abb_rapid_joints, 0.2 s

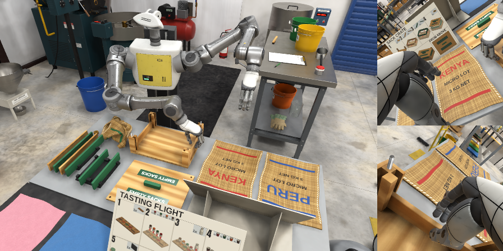R joints 80 5 -65 81 68 -60 10, 594 297 66, -1 2 -100, 18 98 1, 20, tips 16 32 134, 25 69 135, 7 68 135, -11 69 131. L joints 54 131 -51 125 117 -43 7, 481 528 272, 0 -1 -100, -99 16 0, 104, tips 9 10 133, 25 -112 135, 6 -113 135, -11 -113 131. Torso joints 616. Base. Camera 1584 356 918, -80 -7 -60, -11 99 2
T_ROB_R: MoveAbsJ [80.2,4.5,-65.5,81.5,68.1,-59.7,10.2], vmax, fine, tool0;
T_ROB_R: g_MoveTo 19.8;
T_ROB_R: Set_thumb [15.6,32.4,134.0];
T_ROB_R: Set_index [24.7,68.7,135.4];
T_ROB_R: Set_middle [7.0,68.2,135.4];
T_ROB_R: Set_ring [-11.0,69.3,131.4];
T_ROB_L: MoveAbsJ [53.8,131.2,-50.8,125.3,117.0,-43.1,6.6], vmax, fine, tool0;
T_ROB_L: g_MoveTo 103.7;
T_ROB_L: Set_thumb [8.8,9.9,133.1];
T_ROB_L: Set_index [24.8,-112.3,134.9];
T_ROB_L: Set_middle [6.5,-112.6,135.3];
T_ROB_L: Set_ring [-11.3,-113.2,131.3];
Set_torso [616.4];
Set_base [0.0,0.0,0.0];

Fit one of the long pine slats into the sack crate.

T_ROB_R: MoveAbsJ [82.2,4.9,-63.9,81.8,69.6,-61.4,10.5], vmax, fine, tool0;
T_ROB_R: g_MoveTo 20.2;
T_ROB_R: Set_thumb [15.5,32.2,134.1];
T_ROB_R: Set_index [24.7,68.6,135.4];
T_ROB_R: Set_middle [7.0,68.3,135.3];
T_ROB_R: Set_ring [-11.0,68.6,131.4];
T_ROB_L: MoveAbsJ [53.9,131.2,-51.0,125.2,117.2,-43.0,6.4], vmax, fine, tool0;
Set_base [0.0,-0.1,0.0];
